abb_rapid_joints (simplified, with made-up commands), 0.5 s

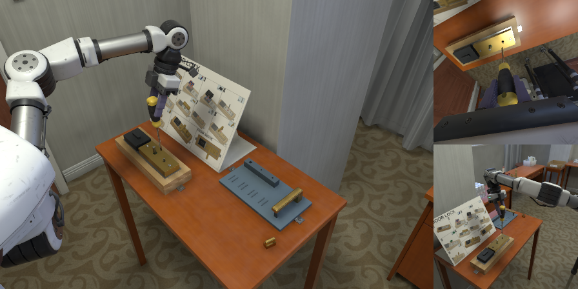R joints -47 113 95 83 64 111 -8, 731 80 275, -34 20 -92, -47 -88 -2, 33. Torso joints 679. Base. Camera 79 -504 865, 65 38 -65, 48 -88 -4
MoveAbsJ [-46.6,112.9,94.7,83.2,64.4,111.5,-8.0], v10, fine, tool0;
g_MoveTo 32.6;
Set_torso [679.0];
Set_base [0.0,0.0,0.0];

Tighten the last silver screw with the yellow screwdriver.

MoveAbsJ [-48.5,112.1,96.2,83.8,52.6,104.7,-42.0], v80, fine, tool0;
g_MoveTo 0.0;
Set_base [0.2,0.0,0.0];
